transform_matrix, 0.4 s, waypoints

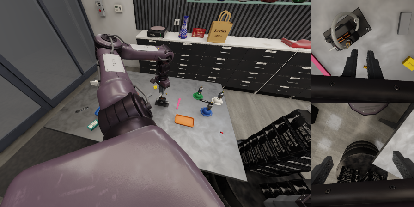R 295 -87 316, 0 0 -100, 0 100 0, 110. L 342 589 78, 0 0 -100, -27 96 0, 17. Base. Head 68 49. Camera 83 75 604, 25 61 -75, 93 -38 0
right matrix: -1.000 0.001 -0.002 0.295 0.001 1.000 -0.001 -0.087 0.002 -0.001 -1.000 0.316; gripper: 0.110
left matrix: -0.962 -0.274 -0.001 0.342 -0.274 0.962 -0.003 0.589 0.002 -0.003 -1.000 0.078; gripper: 0.017
base: 0.000 0.000 0.000
head: 1.185 0.850

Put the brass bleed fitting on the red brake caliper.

right matrix: -1.000 0.001 -0.001 0.295 0.001 1.000 -0.001 -0.086 0.001 -0.001 -1.000 0.316
left matrix: -0.834 0.552 -0.005 0.342 0.552 0.834 -0.004 0.590 0.002 -0.007 -1.000 0.077
